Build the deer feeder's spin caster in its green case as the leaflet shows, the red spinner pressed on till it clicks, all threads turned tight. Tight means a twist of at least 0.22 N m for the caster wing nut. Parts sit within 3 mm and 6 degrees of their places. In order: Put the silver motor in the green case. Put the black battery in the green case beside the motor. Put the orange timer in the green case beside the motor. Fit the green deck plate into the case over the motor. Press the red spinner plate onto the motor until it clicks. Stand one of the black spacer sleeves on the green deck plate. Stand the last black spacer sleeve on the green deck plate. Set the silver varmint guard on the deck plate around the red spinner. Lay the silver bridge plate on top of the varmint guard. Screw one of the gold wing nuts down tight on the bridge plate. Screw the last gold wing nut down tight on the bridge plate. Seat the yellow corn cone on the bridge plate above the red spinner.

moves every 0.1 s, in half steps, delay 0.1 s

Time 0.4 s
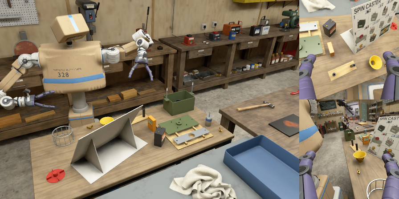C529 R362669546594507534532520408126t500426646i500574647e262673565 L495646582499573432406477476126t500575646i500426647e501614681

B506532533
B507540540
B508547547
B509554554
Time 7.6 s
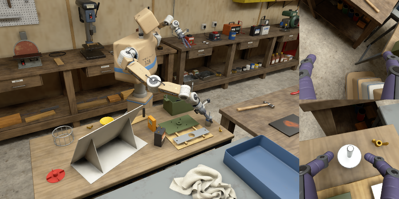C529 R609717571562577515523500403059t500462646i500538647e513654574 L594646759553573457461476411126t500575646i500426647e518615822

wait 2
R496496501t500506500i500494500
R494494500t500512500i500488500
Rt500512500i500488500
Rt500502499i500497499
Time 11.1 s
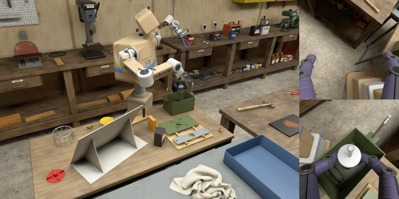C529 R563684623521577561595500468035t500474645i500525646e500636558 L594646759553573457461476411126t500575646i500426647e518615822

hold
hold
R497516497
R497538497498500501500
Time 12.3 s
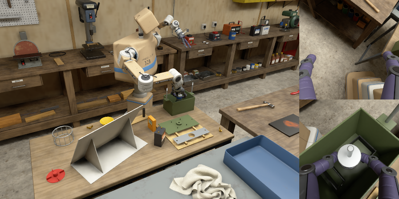C529 R563704623519578560595501469035t500474645i500525646e499647560 L594646759553573457461476411126t500575646i500426647e518615822

R497512497
R497504497
hold
hold
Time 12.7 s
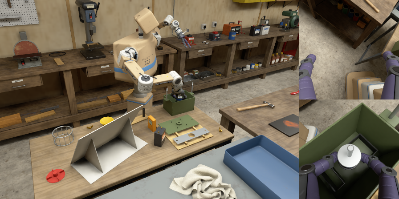C529 R563706623520577560595500469035t500474645i500525646e499647560 L594646759553573457461476411126t500575646i500426647e518615822

R496506499t500516495i500476492
Rt500506499i500492498
Rt500499500i500501500
R497500497t500497500i500503500
R496474499t500495500i500504500
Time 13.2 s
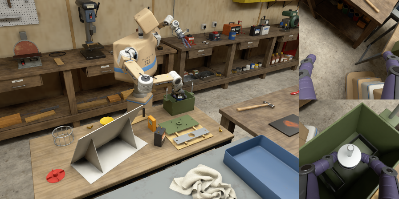C529 R563707623520577560595500469038t500472646i500527646e499648560 L594646759553573457461476411126t500575646i500426647e518615822

R499444496498500500500t500483500i500517500
R507422481489496501500t500477500i500524500e523440500
R516416461479492503500t500482500i500519500e535408507
R513438433470484503500e532392510
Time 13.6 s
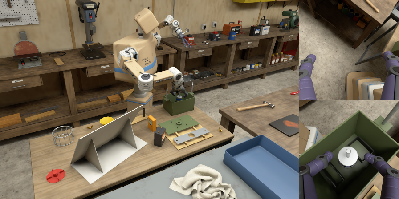C529 R564696620518580557595499470077t500452646i500546647e503637560 L593646759553573457461476411126t500575646i500426647e518615822

R501468409469478500500e514398510
R474498400474472497500e487424493
R446516404479468495500e466460481
R422530416483464494500e450490471
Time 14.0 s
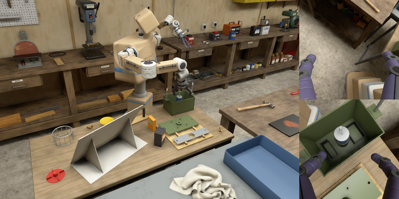C529 R563691603511590543599494486087t500448646i500551646e501621559 L594646759553573457461476411126t500575646i500426647e518614822

R412536426487464493500e438504468
R410538440492464492500e434508469
R406542447496462493500
R402546454498462493500
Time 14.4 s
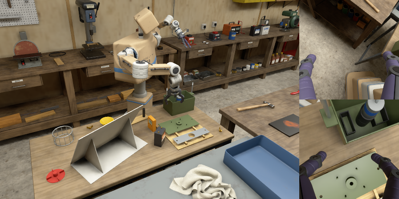C529 R545699588506592538598488513087t500448646i500551646e486623552 L594646759553573457461476411126t500575646i500426647e518614822

R410550465500462494500
R430548476499466496500
R460538488501474496500
R483522496500486498500
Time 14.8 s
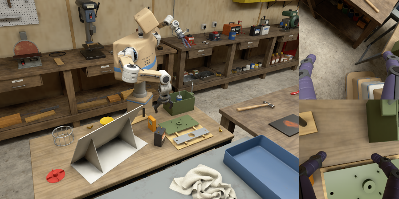C529 R529709581501592538592484536087t500448646i500551646e477627549 L593646759553573458461476411126t500575646i500426647e518614822

R494506499
hold
hold
hold
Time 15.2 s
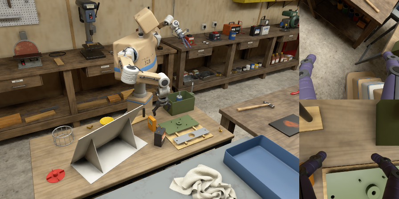C529 R528711581500592539590483540087t500448646i500551646e477627549 L594646759553573457461476411126t500575646i500426647e518614822

R500488500 L498488501e496486499
R500474500e500500500 L498474501e492466498
R500456502e498494501 L498458500e490448498
R496446501e498488501 L496446499e495440497
R496444499e500478502 L496442499e497442497
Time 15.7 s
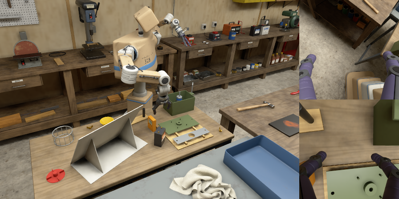C529 R528705581500592539590483540087t500448646i500551646e477626549 L594640759553573458461476411126t500575646i500426647e516605822

R498448500e501474502 L498444501e497444497
R498454501e503474503 L498454501e498450500
R500456502e503472503 L498456500e498450500
R498452501e503468503 L498452500e496446499
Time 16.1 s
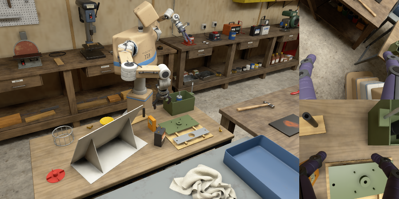C529 R528695581500592539590483540087t500448646i500551646e476620550 L594630759553573458461476411126t500575646i500426647e515594822

R498456501e503464503 L498456501e496448499
R498466500e504466501 L498466501e494454499
R498482500e504478501 Le496472499
hold
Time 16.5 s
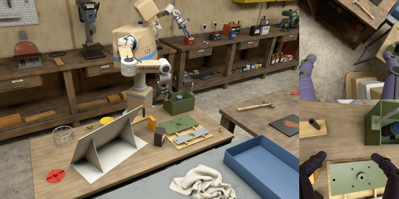C529 R528687581500592539590483540087t500448646i500551646e477614550 L594622759553573458461476411126t500575646i500426647e514585821

hold
hold
hold
R496496493496492499500
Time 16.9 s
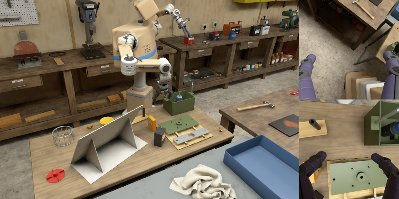C529 R528687581500592539590483540087t500448646i500551646e477614550 L594623759553573458461476411126t500575646i500426647e514586821

R495498480491484496500
R492508457487476495500e506478500
R488518433485470494500e509470498
R488524410483468494500e508466500
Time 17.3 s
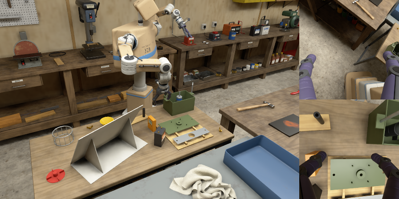C529 R527689575498595532584484552087t500448646i500551646e478610550 L594623759553573458461476411126t500575646i500426647e514585821

R486526401484466492500e506470500
R488522396484468492500e511472499
R489520392484468492500e512478501
R491514390484468492500e514488503 Le502496499
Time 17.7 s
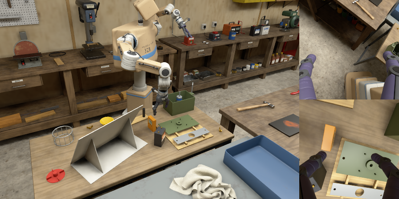C529 R525694554497598522569486571087t500448646i500551646e479605550 L594622759553573457461476411126t500575646i500426647e514586821

R491510388484468490500e515500504
R493504391484468490500e521498505
R493508397486470490500e530508506
R498510419488474491500
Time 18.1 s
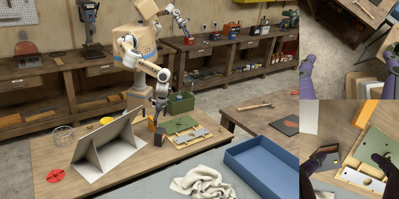C529 R523697531500599512550490586087t500448646i500551646e484605551 L594622759553573457461476411126t500575646i500426647e514585821

R498516450489478493500 L498498501
R500512477
R500502494497496497500
hold
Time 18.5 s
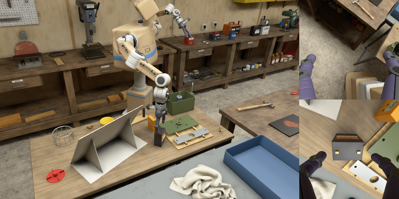C529 R523699521502600507539493592087t500447646i500551646e486607552 L594622758553573458461476411126t500575646i500426647e514585821

hold
R498498501500500500500
hold
R497506503
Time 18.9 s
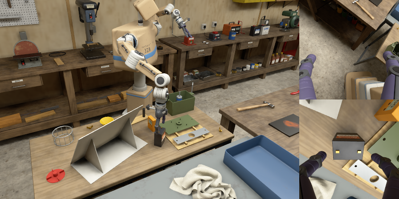C529 R523699521503600506539493592087t500447646i500551646e486607552 L594622759553573458461476411126t500575646i500426647e514585821

R497522503
R495532503
R498534501
R497526503
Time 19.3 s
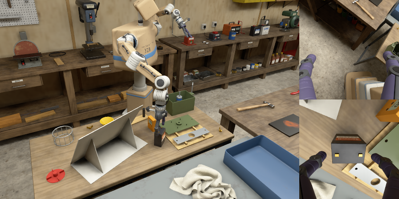C529 R523704522503600507539493592087t500447646i500551646e487610552 L594622759553573458461476411126t500575646i500426647e514585821

R498512501
hold
hold
hold
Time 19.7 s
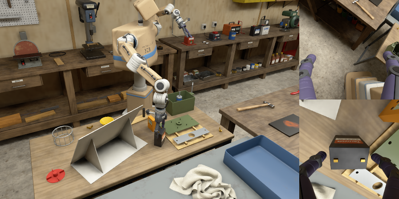C529 R523707522503600507539493592087t500447646i500551646e487612553 L594622759553573458461476411126t500575646i500426647e514585821

R498496501t500514500i500487500
R497494503
Ri500488500
Rt500493500i500495500
Rt500503500i500486499
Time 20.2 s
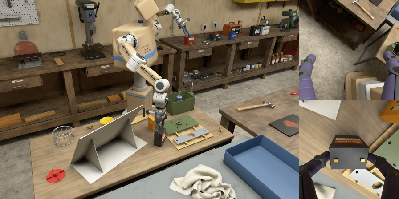C529 R523707522503600506539493592067t500457646i500541646e487611552 L594622758553573458461476411126t500575646i500426647e514585821

Rt500515498i500470494
Rt500527495i500459487
R496498499i500462487
Rt500531493i500457484
R498494501
R501476504500496500500
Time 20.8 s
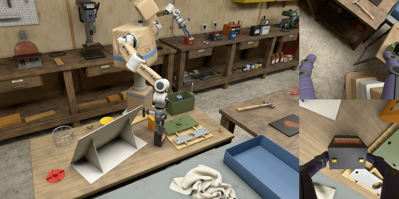C529 R523707522503600506539493592063t500457646i500537646e487611552 L594622759553573458461476411126t500575646i500426647e514585821

R508456510500492500500
R527440532499484498500
R547432558499478496500
R561434576499476496500
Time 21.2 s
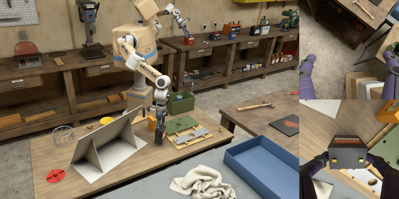C529 R527700526503600506531493595063t500457646i500537647e485605551 L593622758553573458461477411126t500575646i500426647e513585821

R564444580499478498500
R563452584499480498500
R562454588500480498500
R556456587500480498500
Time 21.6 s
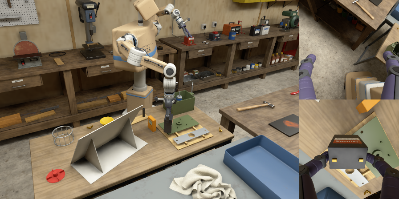C529 R540690542504600505516494598063t500457646i500537647e490600553 L594622758553573458461476411126t500575646i500426647e514585821

R556456589500480498500e544476522
R553458590500482498500e547468526
R552460594502482499500e555466535
R550462593502482499500e555474537
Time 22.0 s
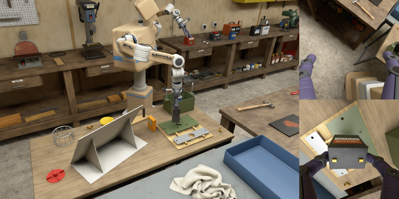C529 R552682560504600506503494600063t500457646i500537647e499595558 L594622758553573458461476411126t500575646i500426647e513585821

R550464595500482498500e556478541
R546464594500482498500e555476545
R545466598500482498500e556468554
R541466599500482500500e557470560
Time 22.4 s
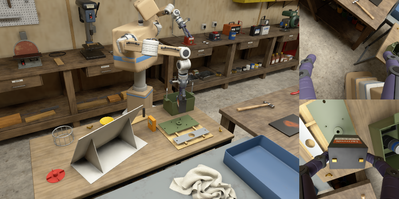C529 R562676579504600507490493599063t500457646i500537647e510590567 L594623759553573458461476411126t500575646i500426647e513585821

R538468601500482500500e556478564
R536470602502482500500e553486565
R532474601502482500500e552488571
R528478602500480500500e548484578
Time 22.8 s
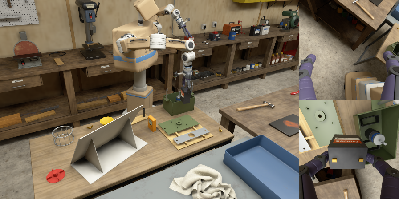C529 R571671600502600507477493597063t500457646i500537647e520586580 L594623759553573458461476411126t500575646i500426647e513585821

R525482605500480502500e546482588
R519490604500480502500e541490589
R513502600499480504500e537502588
R507518578500480502500e530516570
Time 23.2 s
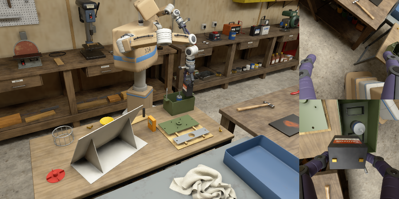C529 R576670622499600507464494593063t500457646i500537647e529584598 L594623759553573458461476411126t500575646i500426647e513585821

R502528548500484502500e522522551
R497520518500490502500e510516525
R495504503e505506514
Re501500504
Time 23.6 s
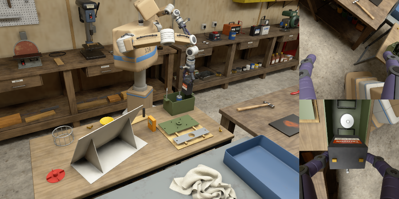C529 R577675631496600506455493589063t500457646i500537647e532587604 L594623759553573458461476411126t500575646i500426647e514585821

hold
hold
hold
hold
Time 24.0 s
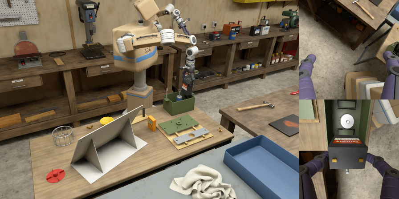C529 R577675631496600506455493589063t500457646i500537647e532587604 L594623759553573457461476411126t500575646i500426647e513585821

R497494497
hold
hold
hold
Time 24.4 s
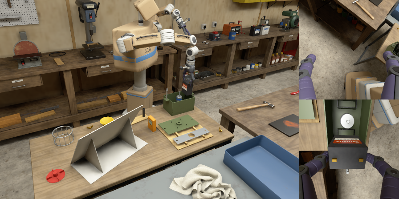C529 R577675630496600506455493589063t500457646i500537647e532588604 L594623759553573457461476411126t500575646i500426647e513585821

R492514500500502498500
R490536499
R490554499
R494562499
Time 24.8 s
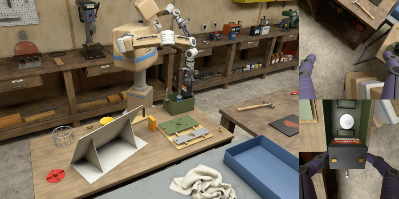C529 R576681631497600506456493589063t500457646i500537647e532592603 L594623759553573457461476411126t500575646i500426647e513585821

R496568499500500498500
R496564499
R496552499
R496536499
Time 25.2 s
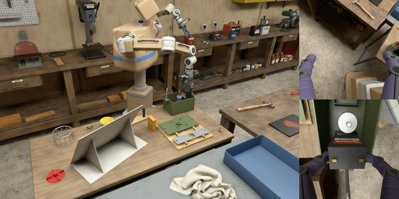C529 R576696631497600506456493589063t500457646i500537647e534602604 L594623759553573457461476411126t500575646i500426647e513585821

R496528499
R496528499
R496530499
R497524497
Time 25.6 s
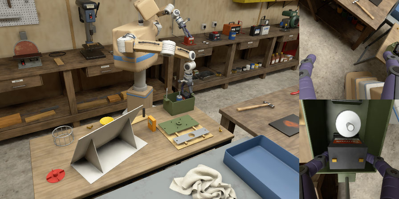C529 R576704631498600506456493589063t500457646i500537647e534607605 L594623759553573457461476411126t500575646i500426647e513585821

R496512499
hold
hold
hold
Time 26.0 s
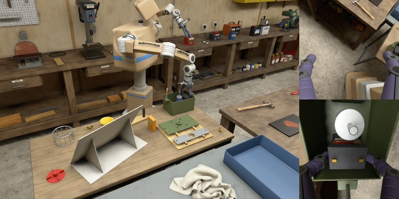C529 R576706631498600506456493589063t500457646i500537646e534608605 L594623759553573457461476411126t500575646i500426647e514585821

R496502501t500523496i500467490
Rt500508499i500488498
Rt500499500i500501500
R496496499t500497500i500503500
R496474499t500497500i500504500
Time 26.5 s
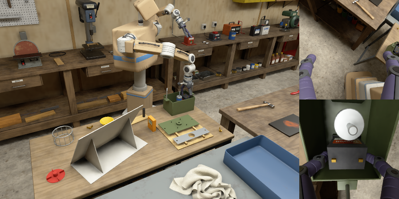C529 R576706631498600506456493589068t500454646i500538646e534609605 L594623759553573457461476411126t500575646i500426647e514585821

R497446497e500460492
R492420483502500499500t500499500e491440471
R482408466503500497500t500501500i500504500e480428447
R468418440503500495500t500503500e465438419
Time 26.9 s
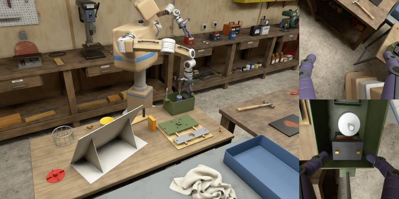C529 R575692628499600507455493589073t500452646i500542646e532598599 L594623759553573457461476411126t500575646i500426647e514585821

R455440416504500493500e451454403
R443462401503500495500
R437476401503498497500
R432486404
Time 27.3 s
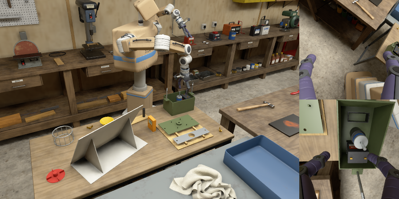C529 R565684610504599510455493589073t500455646i500544646e520590578 L594623759553573457461476411126t500575646i500426647e514585821

R429494405500498498500
R426500409
R424504410500498500500e423498439
R421510412500498502500e423500447
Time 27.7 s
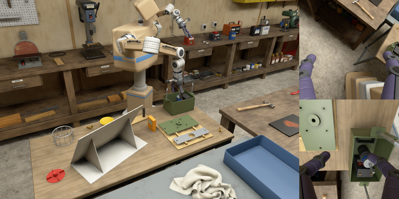C529 R548684589505599510453493588073t500455646i500544646e503589562 L594622759553573457461476411126t500575646i500426647e514585821

R420512416500498502500e421508453
R416518418499498504500e420520457
R415520420499496504500e415530460
R414526426497496503500e421528469
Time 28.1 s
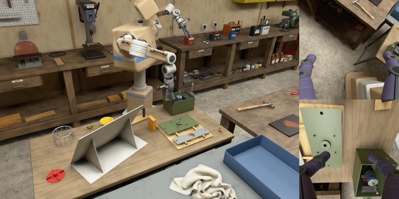C529 R534687575503599510452493587073t500455646i500544646e486593553 L594622759553573457461476411126t500575646i500426647e514585821

R415530431497496505500e427530477
R414538434496496507500e429534480
R420544442496496507500
R439548457495496505500
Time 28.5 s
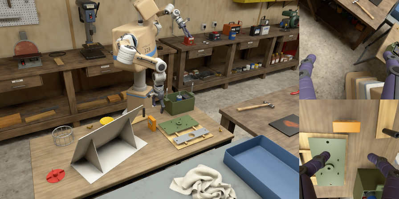C529 R517695561499600508450492586073t500455646i500544646e471599549 L594622759553573457461476411126t500575646i500426647e514585821

R457548473495496505500e484532498
R478530488
hold
hold
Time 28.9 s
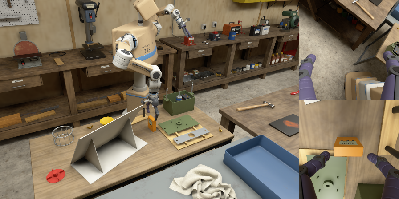C529 R511702557497600506448493585073t500455646i500544646e468604548 L594622758553573458461476411126t500575646i500426647e514585821

hold
hold
hold
R501498502
hold
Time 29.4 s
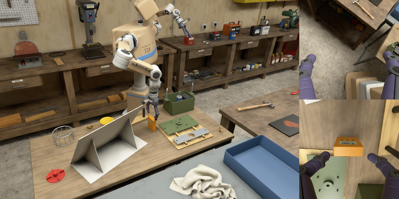C529 R511702558497600506448493585073t500455646i500544646e468604548 L594622759553573458461476411126t500575646i500426647e514585821

hold
hold
R496510499500500502500t500495500i500506500
R494524499
R494532499
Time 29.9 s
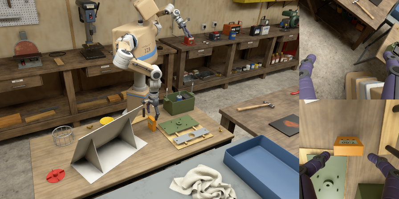C529 R511703558496600506448493585078t500452646i500547646e470605548 L594622759553573458461476411126t500575646i500426647e514585821

R496530501
R498518501
hold
hold
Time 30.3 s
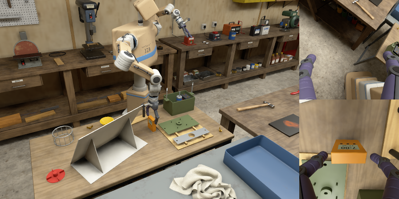C529 R511709558496600506448493585083t500450646i500550646e471606549 L594622759553573458461476411126t500575646i500426647e514585821

hold
Rt500514500i500488500
hold
R500498500t500511500i500488500
Rt500503500i500491500
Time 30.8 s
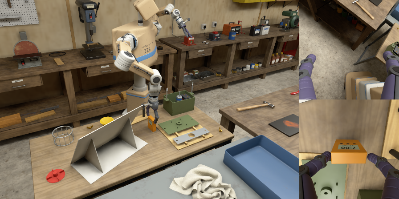C529 R511709558496600506448493585063t500461646i500541646e471606549 L594622759553573458461476411126t500575646i500426647e514585821

Rt500512498i500476496
R498498501t500524494i500463489
Rt500526493i500461488
Rt500531491i500458486
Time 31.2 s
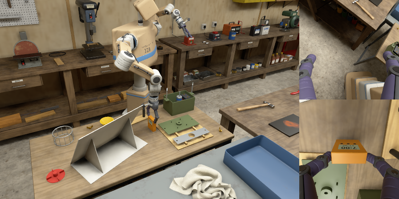C529 R511709558496600506448493585060t500462646i500538646e471606549 L594622759553573458461476411126t500575646i500426647e514585821

R498488500500494500500
R500466500500486500500t500530492
R512446503502464499500
R531434506502434499500
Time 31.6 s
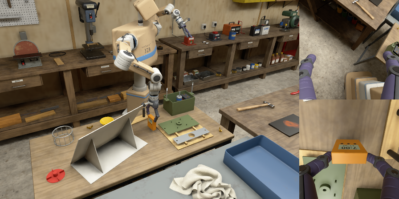C529 R512703557496600506439493579059t500462646i500538646e470604548 L594622758553573458461476411126t500575646i500426647e514585821

R550430515502410500500
R560430524500402500500
R565432535500400500500
R563436545500400500500
